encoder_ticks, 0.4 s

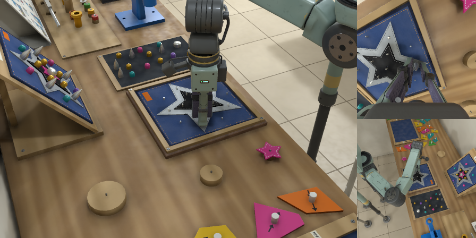R joints 69 101 -74 124 -71 97 83, 602 -34 35, 0 1 -100, 43 90 1, 18. Torso joints 573. Base. Camera 979 637 681, -32 -69 -65, -90 44 -2
2836,3199,1211,3457,1237,3149,2989,18,573,0,0,2048

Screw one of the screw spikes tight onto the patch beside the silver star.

2832,3194,1215,3455,1234,3159,2358,18,573,0,0,2048
